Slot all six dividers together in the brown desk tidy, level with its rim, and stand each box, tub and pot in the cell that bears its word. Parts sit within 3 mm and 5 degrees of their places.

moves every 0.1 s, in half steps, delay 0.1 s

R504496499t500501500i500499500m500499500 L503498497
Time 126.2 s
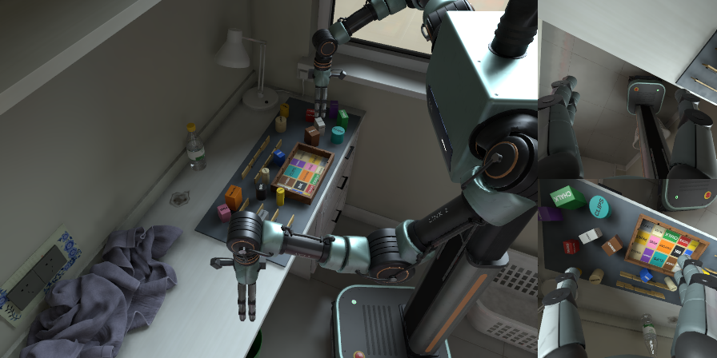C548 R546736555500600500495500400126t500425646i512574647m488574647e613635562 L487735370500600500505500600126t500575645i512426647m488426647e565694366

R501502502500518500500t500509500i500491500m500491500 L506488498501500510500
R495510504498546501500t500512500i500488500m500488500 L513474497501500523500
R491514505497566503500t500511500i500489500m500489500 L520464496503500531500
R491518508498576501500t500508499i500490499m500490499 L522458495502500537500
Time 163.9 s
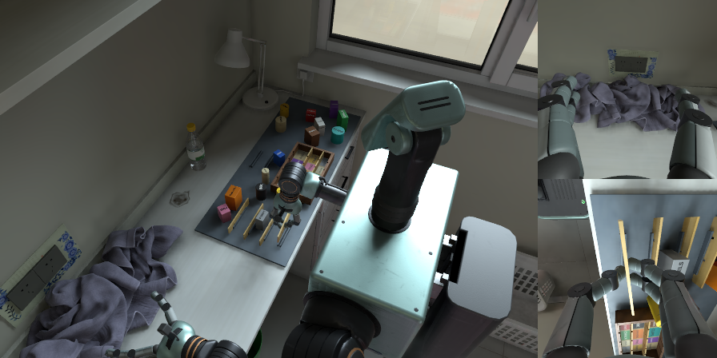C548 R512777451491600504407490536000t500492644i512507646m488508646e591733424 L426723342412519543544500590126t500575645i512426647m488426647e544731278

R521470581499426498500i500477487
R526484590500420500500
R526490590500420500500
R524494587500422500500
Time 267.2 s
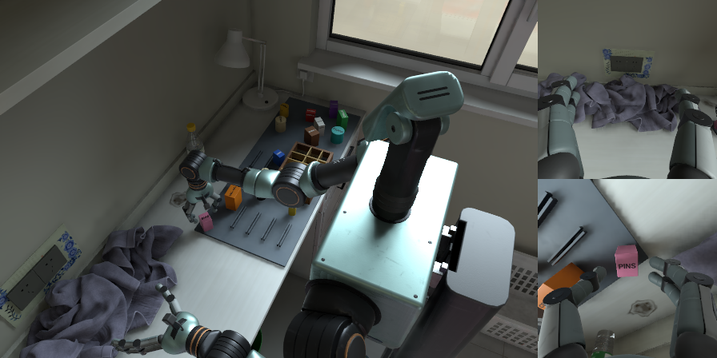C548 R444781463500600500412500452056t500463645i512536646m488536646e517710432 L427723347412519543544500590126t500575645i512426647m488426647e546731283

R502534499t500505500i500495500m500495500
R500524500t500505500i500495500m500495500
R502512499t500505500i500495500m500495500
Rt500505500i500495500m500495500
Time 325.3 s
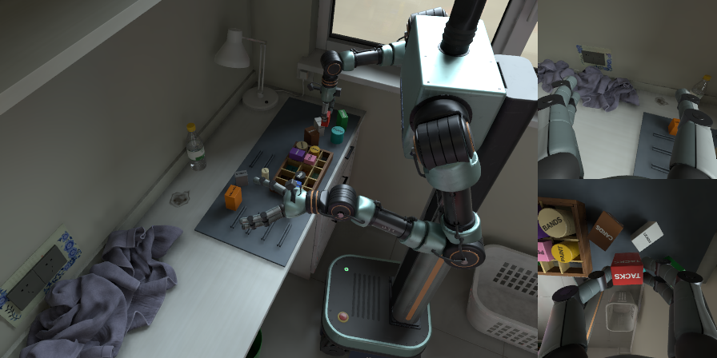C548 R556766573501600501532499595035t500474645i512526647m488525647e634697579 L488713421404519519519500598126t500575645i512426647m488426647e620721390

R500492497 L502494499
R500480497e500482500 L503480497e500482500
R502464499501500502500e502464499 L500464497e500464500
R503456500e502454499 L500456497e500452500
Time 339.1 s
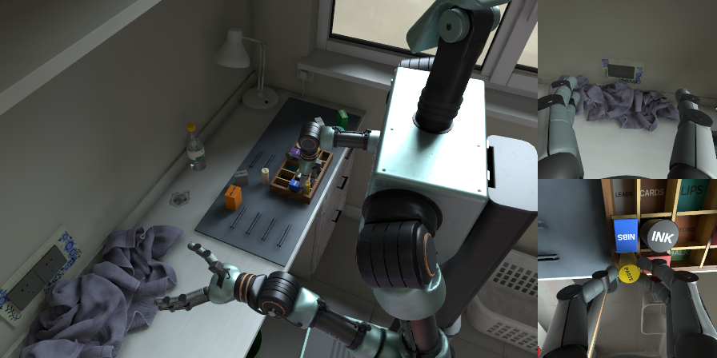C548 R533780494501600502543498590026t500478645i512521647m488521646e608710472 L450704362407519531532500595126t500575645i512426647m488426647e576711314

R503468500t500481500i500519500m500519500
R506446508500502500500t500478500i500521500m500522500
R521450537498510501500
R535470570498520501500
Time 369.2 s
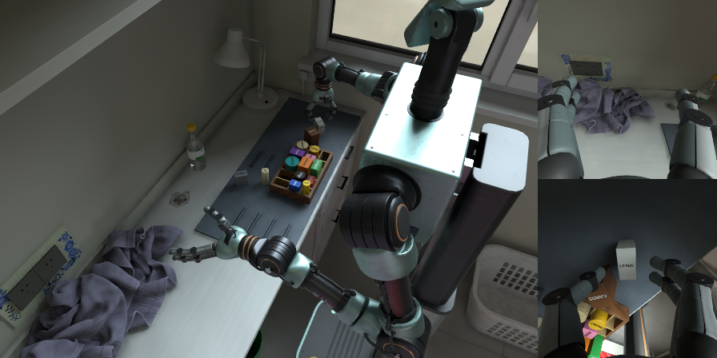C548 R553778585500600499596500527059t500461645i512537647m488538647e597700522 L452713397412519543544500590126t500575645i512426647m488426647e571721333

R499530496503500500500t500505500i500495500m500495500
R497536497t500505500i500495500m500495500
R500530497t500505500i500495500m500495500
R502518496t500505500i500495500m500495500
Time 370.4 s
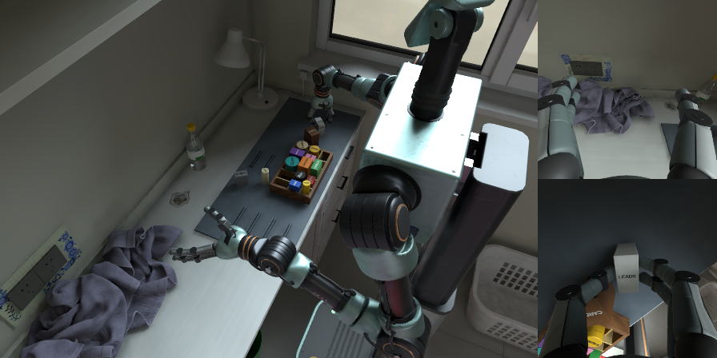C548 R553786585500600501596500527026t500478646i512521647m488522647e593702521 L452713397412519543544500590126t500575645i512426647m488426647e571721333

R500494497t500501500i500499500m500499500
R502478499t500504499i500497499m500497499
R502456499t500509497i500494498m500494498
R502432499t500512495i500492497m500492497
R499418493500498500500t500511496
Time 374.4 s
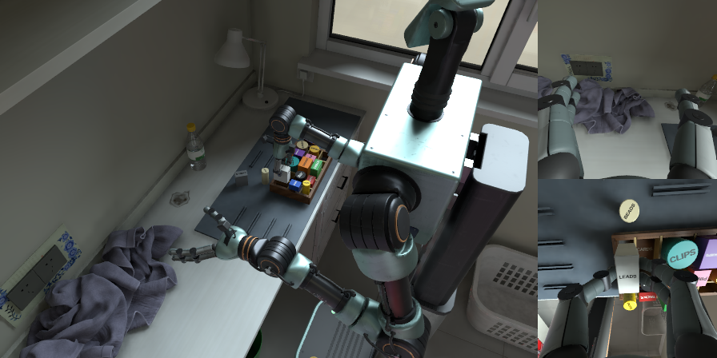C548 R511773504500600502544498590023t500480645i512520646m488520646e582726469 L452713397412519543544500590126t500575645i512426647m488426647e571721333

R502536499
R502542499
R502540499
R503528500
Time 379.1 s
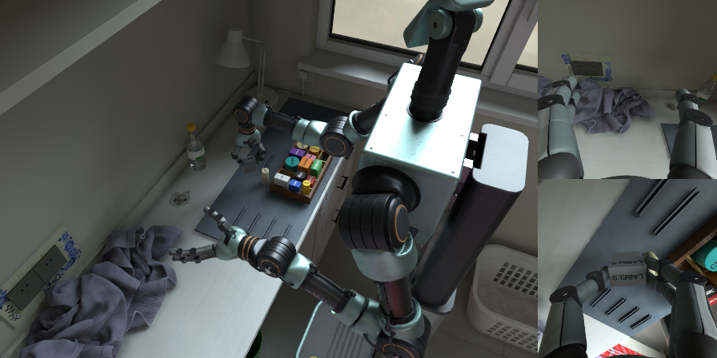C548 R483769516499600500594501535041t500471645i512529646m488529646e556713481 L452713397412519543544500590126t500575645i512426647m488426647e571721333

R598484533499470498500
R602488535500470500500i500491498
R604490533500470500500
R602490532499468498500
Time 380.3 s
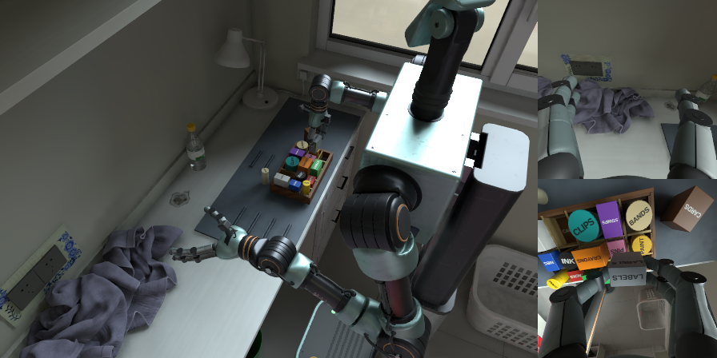C548 R546765536501600501552499586041t500471645i512529646m488529646e620707510 L452713397412519543544500590126t500575645i512426647m488426647e571721333

R536520509500488500500
R515508503
hold
hold
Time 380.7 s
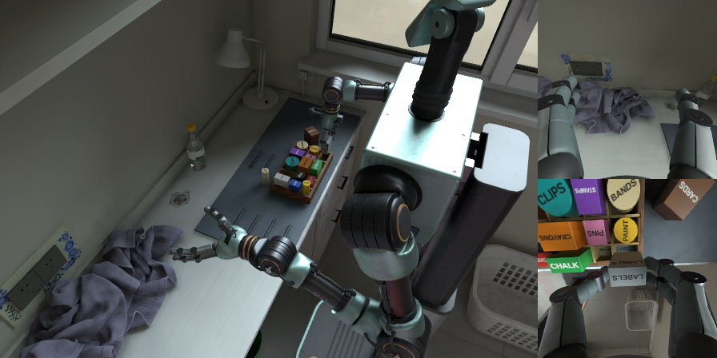C548 R554770539501600501543499590041t500471645i512529646m488529646e629700514 L452713397412519543544500590126t500575645i512426647m488426647e571721333

hold
hold
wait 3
R499498496
hold
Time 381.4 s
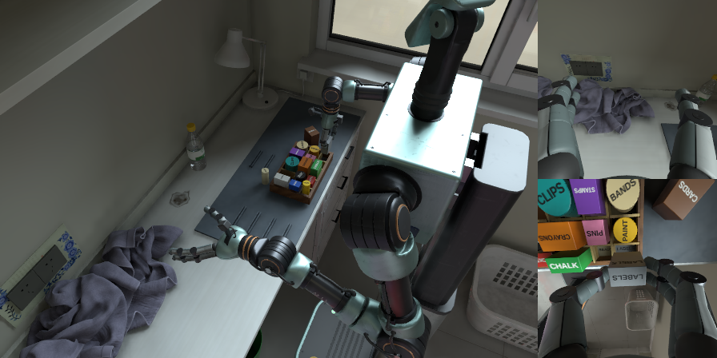C548 R554770539501600501543499590041t500471645i512529646m488529646e629700514 L452713397412519543544500590126t500575645i512426647m488426647e571721334

hold
R500496497
hold
R500498497
R499506498
R497518497
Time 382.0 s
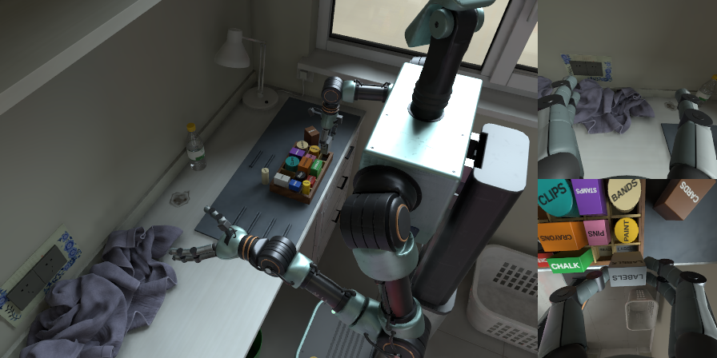C548 R554769538501600501543499590041t500471645i512529646m488529646e628700513 L452713397412519543544500590126t500575645i512426647m488426647e571721334

R497528497
R497534497
R500530497
R502524499
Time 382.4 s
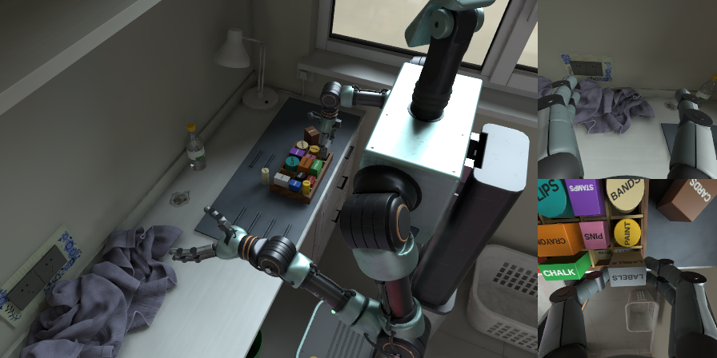C548 R553775538501600500543499590041t500471645i512529646m488529646e626705509 L452713397412519543544500590126t500575645i512426647m488426647e571721334

R502528499
R502536499
R500534497
R502524499
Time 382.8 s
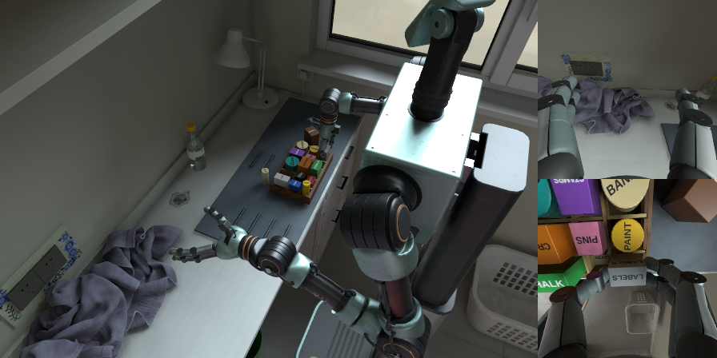C548 R554782538501600500543499590041t500471645i512529646m488529646e624709505 L452713397412519543544500590126t500575645i512426647m488426647e571721334

R502512499
hold
hold
Rt500506499i500494499m500494499
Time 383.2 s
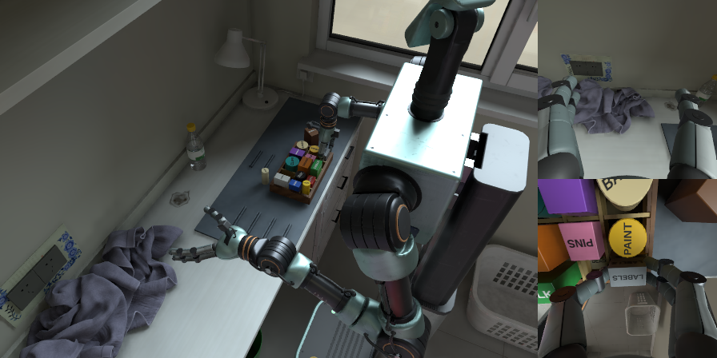C548 R554786538501600501543499590041t500471645i512529646m488529646e623711504 L452713397412519543544500590126t500575645i512426647m488426647e571721334

R502498499t500501500i500499500m500499500
R502496499t500499500i500501500m500501500
Rt500498500i500503500m500503500
R500496497t500497500i500504500m500504500
R500490497t500494500i500506500m500506500
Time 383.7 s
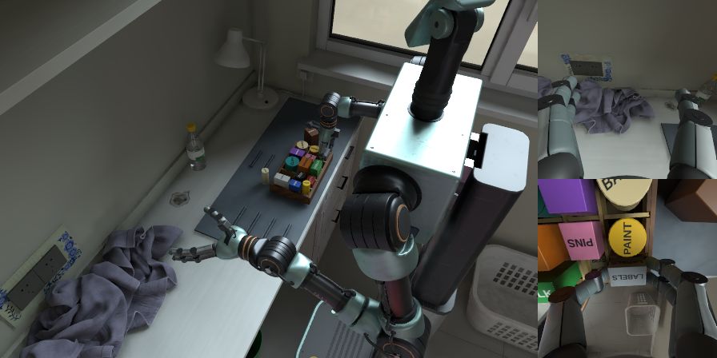C548 R554785538501600501543499590045t500469645i512531647m488531647e623711504 L452713397412519543544500590126t500575645i512426647m488426647e571721334

R502470499t500486500i500513500m500513500
R500446500t500485500i500514500m500514500
R500430500500496500500
R500428503500488500500
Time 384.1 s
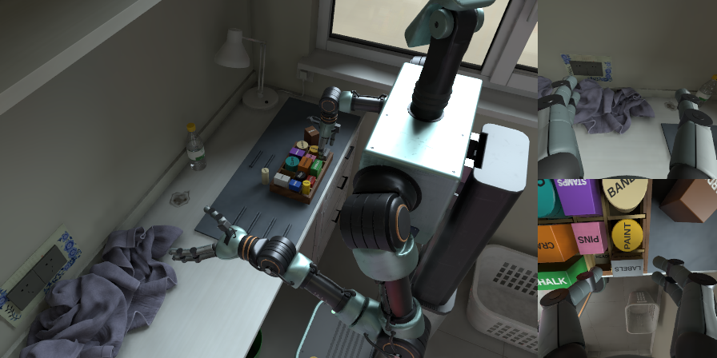C548 R553778538501600501543499590071t500455646i512544647m488543647e625708507 L452713397412519543544500590126t500575645i512426647m488426647e571721334

R490454529500466500500
R479484559500442500500
R472504576498432501500
R472510578500430500500
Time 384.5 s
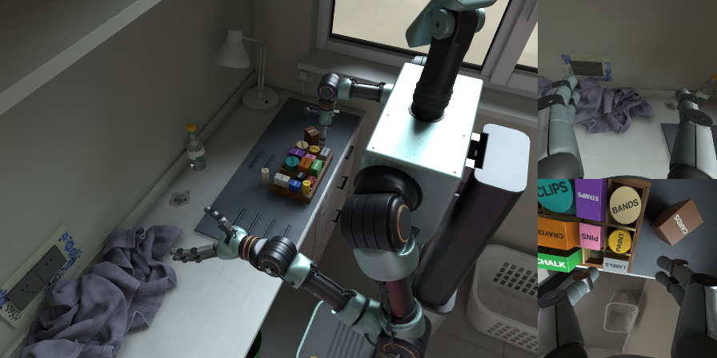C548 R551770547500600501514499599078t500452645i512547647m488547647e624703514 L452713397412519543544500590126t500575645i512426647m488426647e571721334

R472510578500428500500
R474512574500430500500
R479516559501446502500
R485522541501462502500
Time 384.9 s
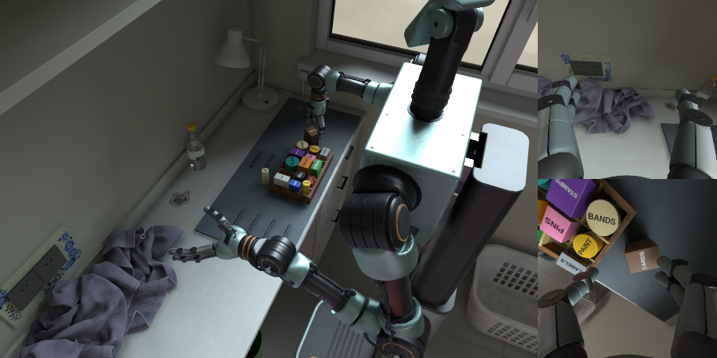C548 R545773563500600499466500594078t500452645i512547647m488547647e610705516 L452713397412519543544500590126t500575645i512426647m488426647e571721334

R492514522503478500500
hold
R502498499
hold
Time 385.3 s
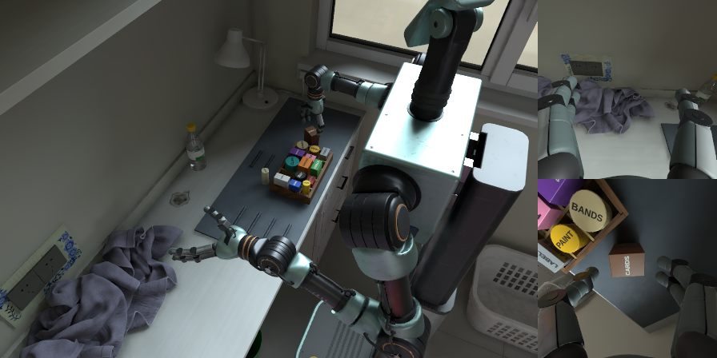C548 R543776568500600500454500589078t500452645i512547647m488547647e603706516 L452713397412519543544500590126t500575645i512426647m488426647e571721333

R502500499t500505500i500496500m500496500
R502510499i500495500m500495500
R503520497499500498500t500505500i500495500m500495500
R503524497t500505500i500495500m500495500
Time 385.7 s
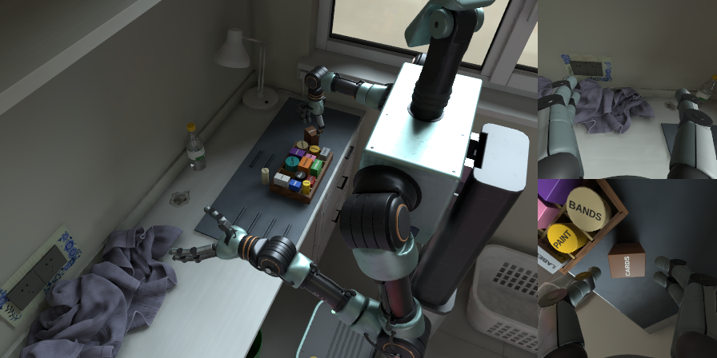C548 R543778568500600500454500589071t500456645i512543647m488543647e603707516 L452713397412519543544500590126t500575645i512426647m488426647e571721333

R502522499t500504500i500495500m500495500
R500512497t500505500i500495500m500495500
R500502497t500505500i500495500m500495500
Rt500505500i500495500m500495500
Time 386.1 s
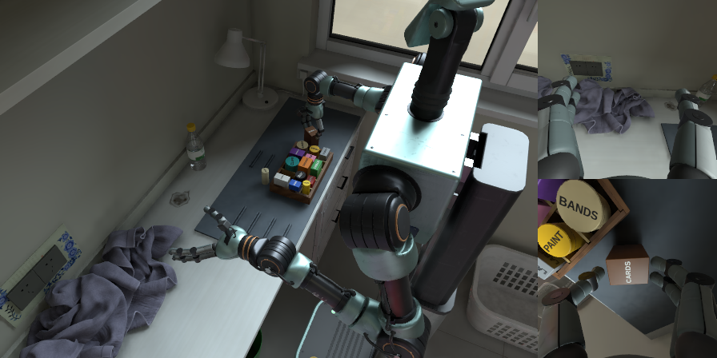C548 R543782568500600500454500589060t500461645i512538647m488538647e600708514 L452713397412519543544500590126t500575645i512426647m488426647e571721334

Rt500505500i500495500m500495500
Rt500505500i500495500m500495500
R500494497t500505500i500495500m500495500
R500476497t500502500i500498500m500498500
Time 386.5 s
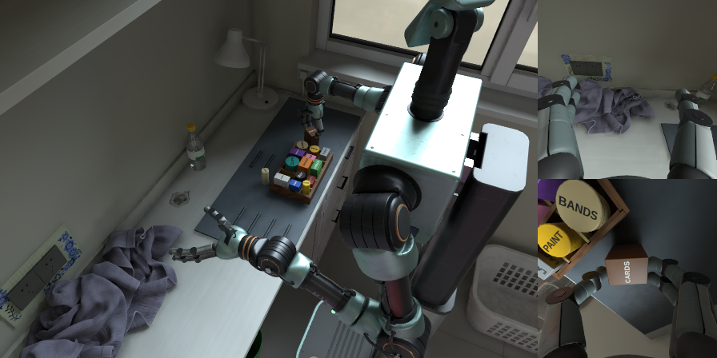C548 R544782568500600500454500589051t500465646i512534647m488534647e600708514 L452713397412519543544500590126t500575645i512426647m488426647e571721333

R502454499t500507499i500496499m500496499
R500430497500498500500t500511497i500493498m500493498
R498416488500494500500t500512497i500492498m500492498
R484422462500484500500t500512497i500491498m500491498
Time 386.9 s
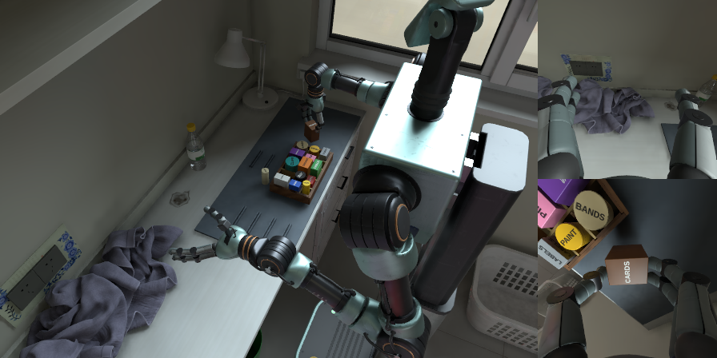C548 R543772568500600500453500588049t500467645i512533646m488533646e604706517 L452713397412519543544500590126t500575645i512426647m488426647e571721333

R468438433500474500500
R457460414500468500500m500490499
R450472403498466501500
R448480400498468501500
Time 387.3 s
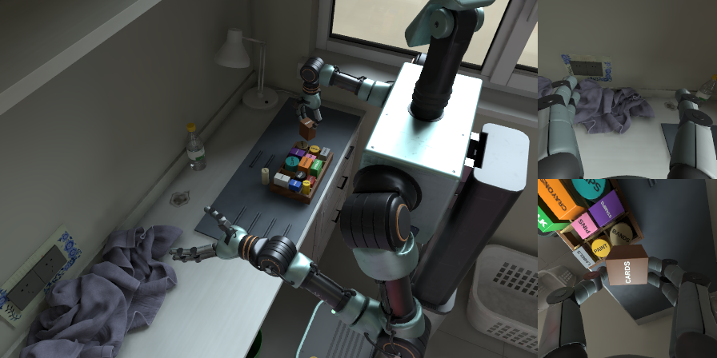C548 R536760554500600501437500578049t500467645i512533646m488533646e606706516 L452713397412519543544500590126t500575645i512426647m488426647e571721334

R449482402500468500500
R451488401500468500500
R451494401500468500500
R449496402500468500500
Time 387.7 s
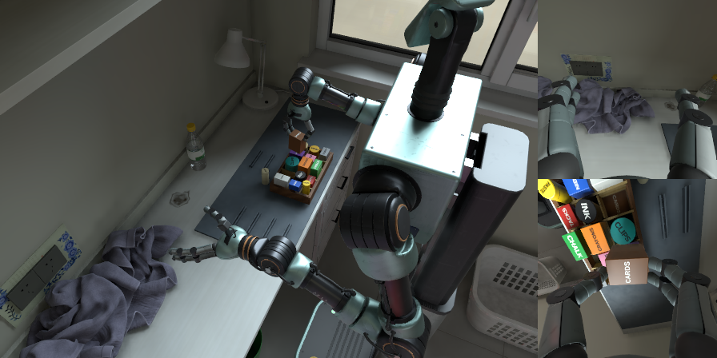C548 R525758533500600500421499561049t500467645i512533646m488533647e598716504 L452713397412519543544500590126t500575645i512426647m488426647e571721334

R450500403500470500500
R463516424500478500500
R477530451500486500500
R489524475
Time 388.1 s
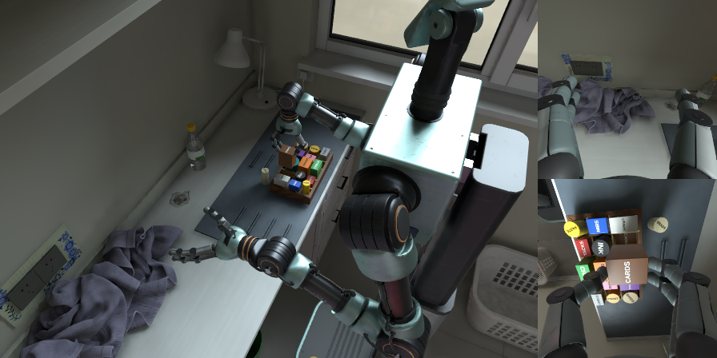C548 R516760516500600501411499545049t500467645i512533646m488533647e586723486 L452714397412519543543500590126t500575645i512426647m488426647e571721334

hold
hold
hold
R502498499
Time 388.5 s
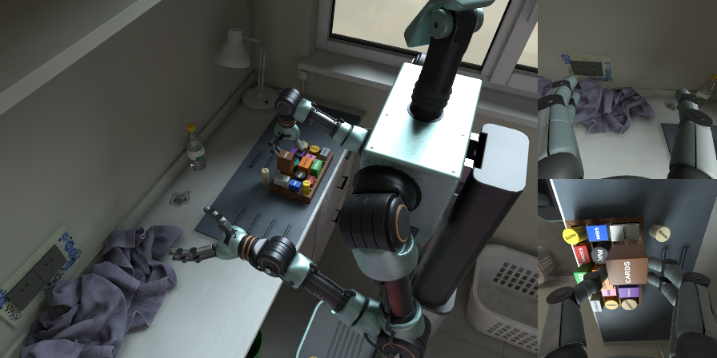C548 R515762514500600500410500543049t500467645i512533646m488533647e585724482 L452713397412519543544500590126t500575645i512426647m488426647e571721334

hold
hold
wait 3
R503498500
hold
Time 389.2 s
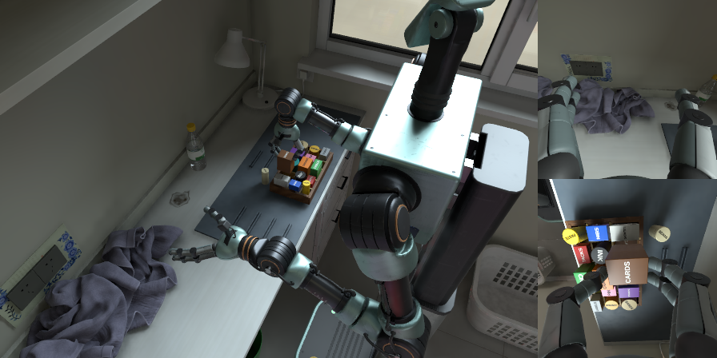C548 R515762514500600500410499543049t500467645i512533646m488533647e585724482 L452713397412519543544500590126t500575645i512426647m488426647e571721333

hold
hold
R503508500502500499500
R506522500
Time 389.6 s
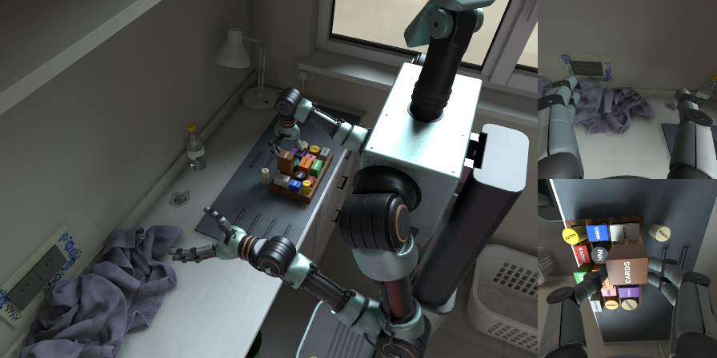C548 R515763514500600501410499543049t500467645i512533646m488533647e585724482 L452713397412519543544500590126t500575645i512426647m488426647e571721333

R504536499502500499500
R503542497
R502534499
R502526499
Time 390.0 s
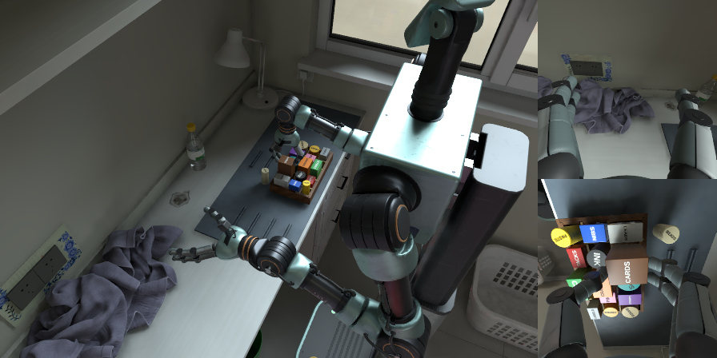C548 R516771514501600501410500543049t500467645i512533646m488533647e586725480 L452713397412519543544500590126t500575645i512426647m488426647e571721333

R502526499
R502534499
R502532499
R502526499
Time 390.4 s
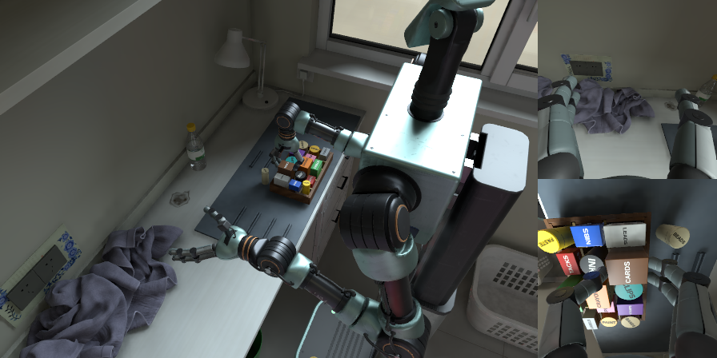C548 R515777514501600501410500543049t500467645i512533646m488533647e586725479 L452713397412519543544500590126t500575645i512426647m488426647e571721333

R502512499
hold
R502498499
hold
Rt500508498i500493499m500493498
Rt500503500i500498500m500497500
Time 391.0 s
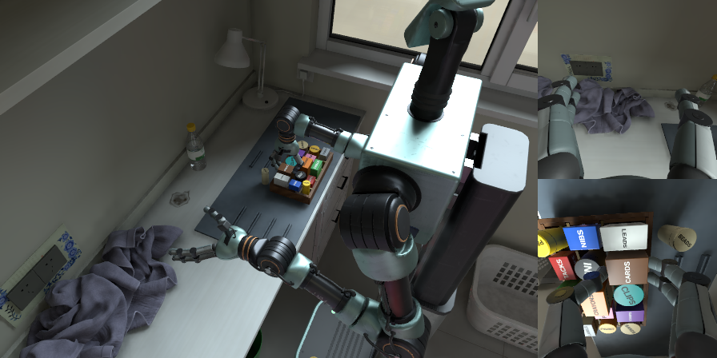C548 R515780514501600501410500543049t500467645i512533646m488533647e586725478 L452713397412519543544500590126t500575645i512426647m488426647e571721333

R502496499t500499500i500501500m500501500
Rt500498500i500502500m500502500
R502494499t500497500i500503500m500503500
Rt500496500i500504500m500504500
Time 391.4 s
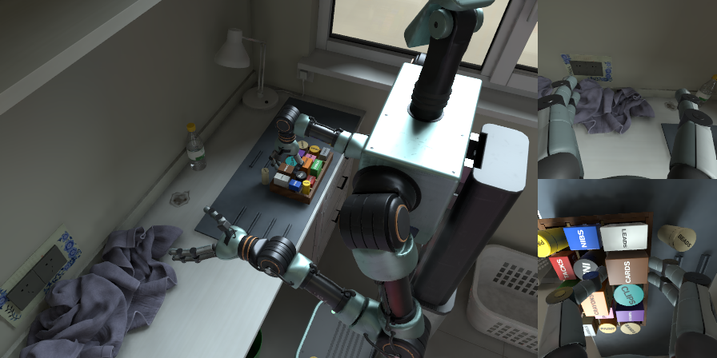C548 R515780514501600501410500543052t500466645i512535647m488535647e586725478 L452713397412519543544500590126t500575645i512426647m488426647e571721333

R503490500t500496500
R503472500t500496500i500501500
R497454500501504502500m500501500
R480456498500524500500t500499500
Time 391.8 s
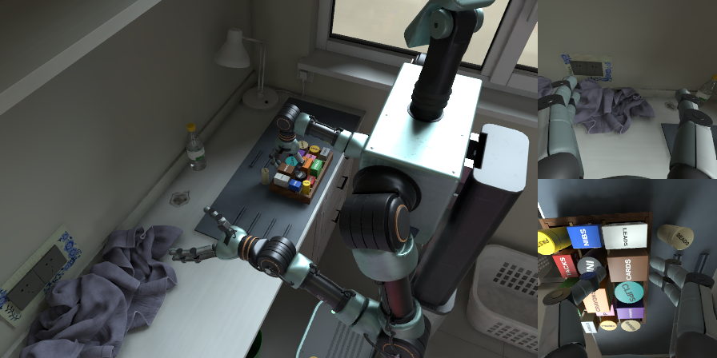C548 R516777514501600501410500543059t500462645i512538647m488538647e586725479 L452713397412519543544500590126t500575645i512426647m488426647e571721333

R463470497500548500500
R448484497498562501500
R445498497498566501500
R442504496498570501500
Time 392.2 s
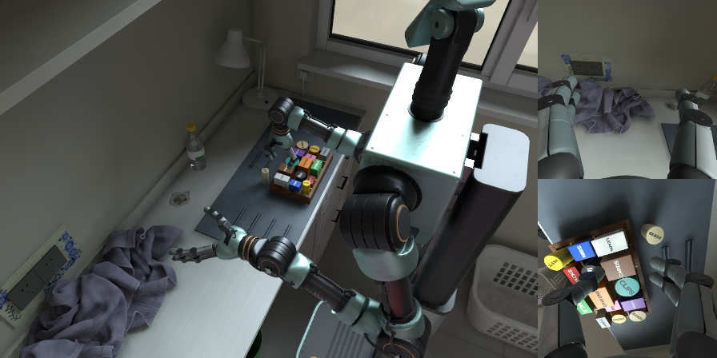C548 R509771514500600501426500567060t500461645i512538647m488538647e579724479 L452713397412519543544500590126t500575645i512426647m488426647e571721334

R448508497498566501500i500501500
R458522496500548503500
R476532496501526502500
R490524498501512502500
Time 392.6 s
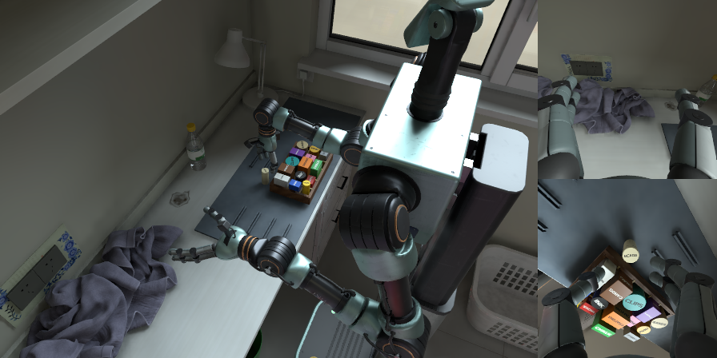C548 R497773514500600500462500592060t500461645i512538647m488538647e569720479 L452714397412519543544500590126t500575645i512426647m488426647e571721334

hold
R502500499
R502498499500500500500
hold
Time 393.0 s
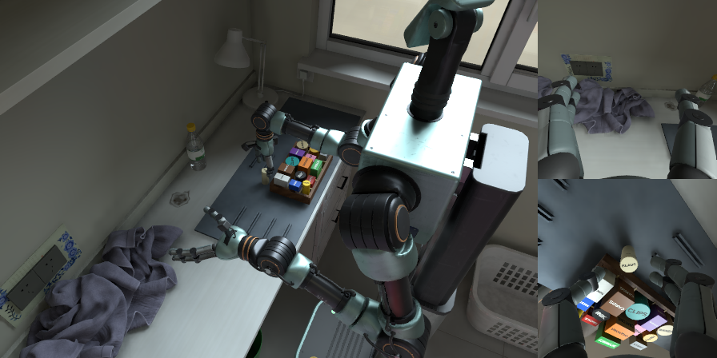C548 R496777513500600500467500594061t500461645i512538647m488538647e567720478 L452713397412519543544500590126t500575645i512426647m488426647e571721333

R503500500t500504500i500496500m500496500
R503512500t500505500i500495500m500495500
R501524502t500505500i500495500m500495500
R501528502t500505500i500495500m500495500
R502522499t500505500i500495500m500494500
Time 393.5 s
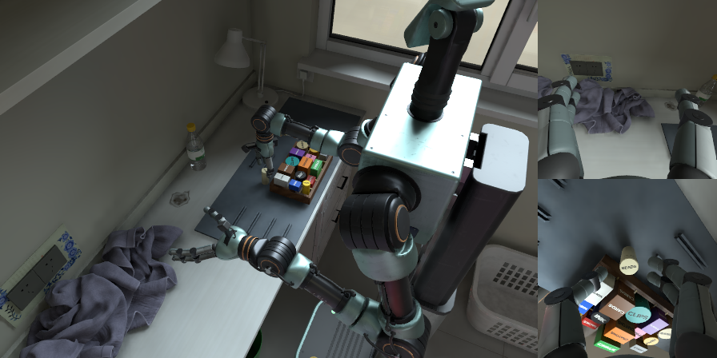C548 R496780513500600500467500594053t500465645i512534647m488534647e567720478 L452713397412519543544500590126t500575645i512426647m488426647e571721333

R502514499t500505500i500495500m500494500
Rt500505500i500495500m500494500
Rt500505500i500495500m500494500
Rt500505500i500495500m500494500
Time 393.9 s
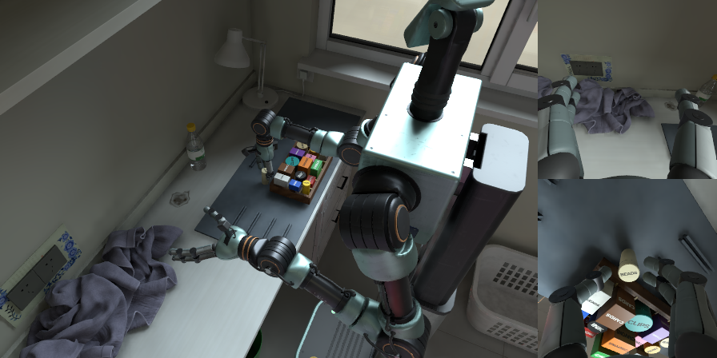C548 R496783514500600500467500594041t500470645i512529647m488528647e567720478 L452713397412519543544500590126t500575645i512426647m488426647e571721333

Rt500505500i500495500m500494500
Rt500505500i500495500m500494500
Rt500505500i500495500m500494500
Rt500505500i500495500m500494500
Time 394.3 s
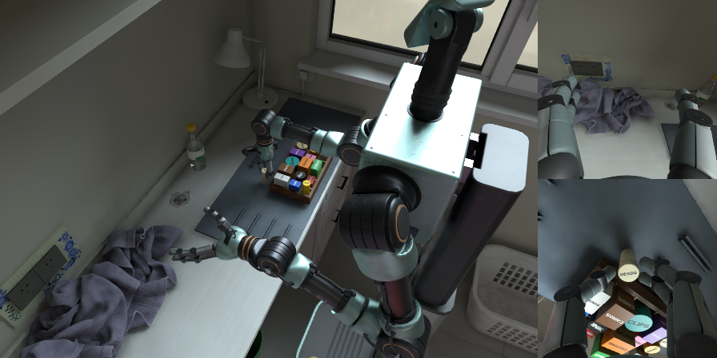C548 R496783514500600500467500594029t500476645i512523647m488521647e567720478 L452713397412519543544500590126t500575645i512426647m488426647e571721333

Rt500505500i500495500m500494500
R502494499t500499500i500495500m500499499
R502478499t500501500i500499500m500497499
R502460499t500506498i500497499m500494498
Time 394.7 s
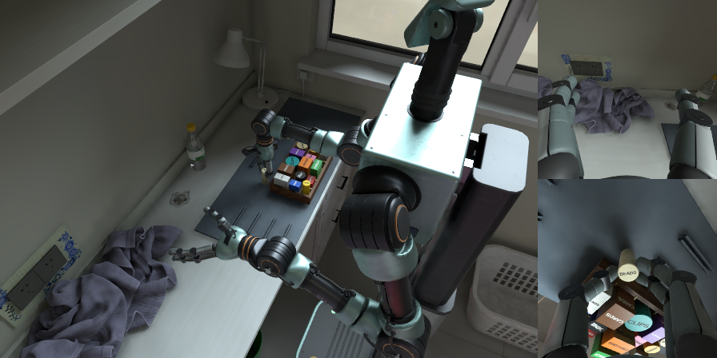C548 R496783514500600500467500594022t500479646i512519647m488517648e567720478 L452713397412519543544500590126t500575645i512426647m488426647e571721333

R502438499t500511496i500495498m500492498
R506422500499498498500t500510497i500495498m500494498
R519414505500492500500i500495498m500493498
R537420510500484500500t500510497i500494498m500492497
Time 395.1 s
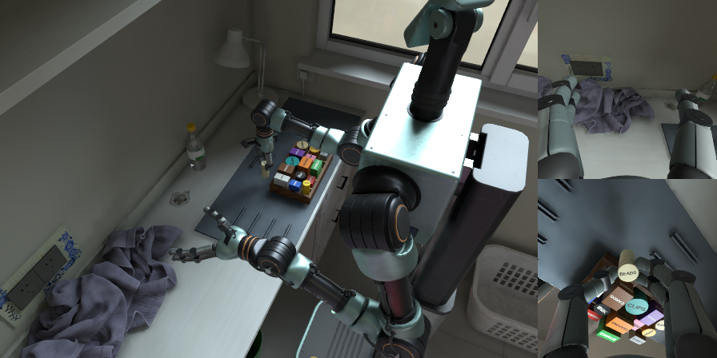C548 R496771514500600500467500594020t500480645i512518647m488517647e567720479 L452713397412519543544500590126t500575645i512426647m488426647e571721333

R567446517500478500500i500493498m500491497
R590472524500474500500t500511496i500492498m500490497
R604488525499472498500i500492497
R604490528500472500500
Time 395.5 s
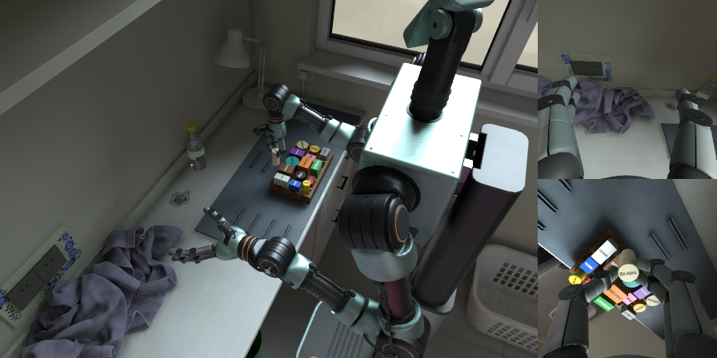C548 R508759517499600501453499588020t500481645i512518647m488517647e578722484 L452714397412519543544500590126t500575645i512426647m488426647e571721333

R604494528500474500500
R603494526500474500500
R604494528500474500500
R600496526500474500500
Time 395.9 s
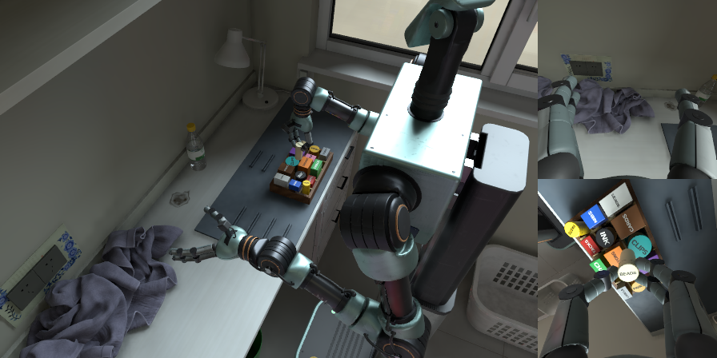C548 R530758523499600501437499577019t500481645i512518646m488516647e603720496 L452713397412519543544500590126t500575645i512426647m488426647e571721333

R585500520499478498500
R564504514499484498500
R535504507500490500500
R511500501
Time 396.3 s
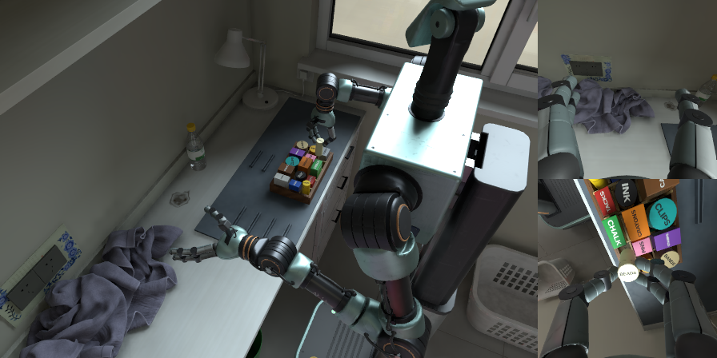C548 R548758527499600500425499566019t500481645i512518646m488516647e625704511 L452713397412519543544500590126t500575645i512426647m488426647e571721333

hold
hold
hold
hold
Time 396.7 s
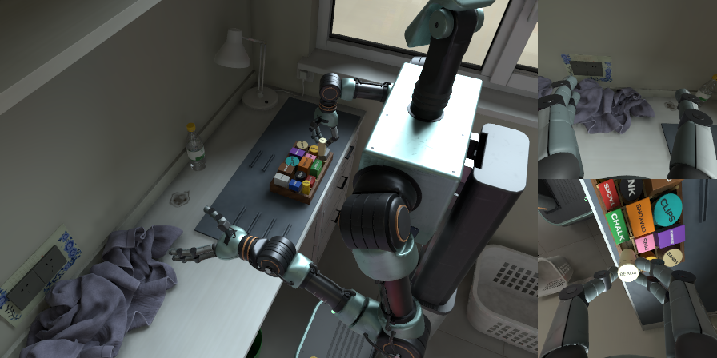C548 R549759527499600500424499565019t500481645i512518646m488516647e628701513 L452713397412519543544500590126t500575645i512426647m488426647e571721334

hold
R502510499502502499500
R502524499
R502538499500500497500
R502548499
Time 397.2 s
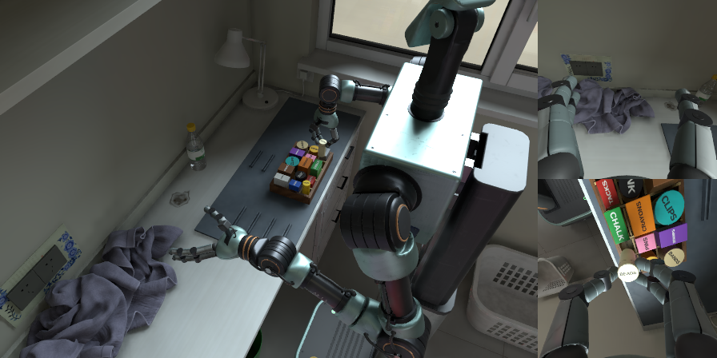C548 R549761528500600501425499566019t500481645i512518646m488516647e627704511 L452713397412519543544500590126t500575645i512426647m488426647e571721334

R500548497
R500542497
R502532499
R502526499
